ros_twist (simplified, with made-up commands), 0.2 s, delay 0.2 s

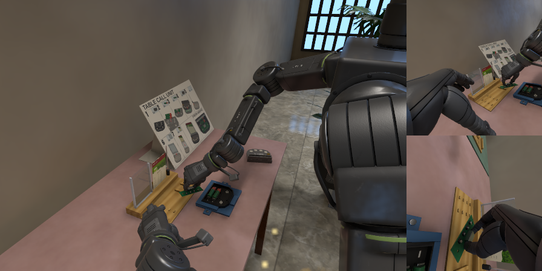R 483 -54 69, 39 -21 -90, 54 84 3, 8, tips 12 26 104, 12 55 106, 5 37 53, -8 35 47, -18 34 43. L 379 196 182, 9 -62 -78, -86 34 -36, 81, tips 13 10 103, 18 -89 104, 3 -89 105, -11 -90 102, -24 -88 86. Base. Camera 121 520 630, 43 -77 -47, -88 -48 0

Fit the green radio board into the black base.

right_twist: {linear: {x: -0.144, y: -0.110, z: -0.021}, angular: {x: -0.06, y: -0.09, z: 0.94}}
right_gripper: {position: 0.000}
right_thumb: {thumb_x: 0.000, thumb_y: 0.000, thumb_z: 0.000}
right_index: {index_x: 0.000, index_y: 0.000, index_z: 0.000}
right_middle: {middle_x: 0.000, middle_y: 0.000, middle_z: 0.000}
right_ring: {ring_x: 0.000, ring_y: 0.000, ring_z: 0.000}
right_little: {little_x: 0.000, little_y: 0.000, little_z: 0.000}
left_twist: {linear: {x: 0.000, y: 0.000, z: 0.000}, angular: {x: 0.00, y: 0.00, z: 0.00}}
left_gripper: {position: 0.081}
left_thumb: {thumb_x: 0.000, thumb_y: 0.000, thumb_z: 0.000}
left_index: {index_x: 0.000, index_y: 0.000, index_z: 0.000}
left_middle: {middle_x: 0.000, middle_y: 0.000, middle_z: 0.000}
left_ring: {ring_x: 0.000, ring_y: 0.000, ring_z: 0.000}
left_little: {little_x: 0.000, little_y: 0.000, little_z: 0.000}
cmd_vel: {linear: {x: 0.000, y: 0.000}, angular: {z: 0.00}}
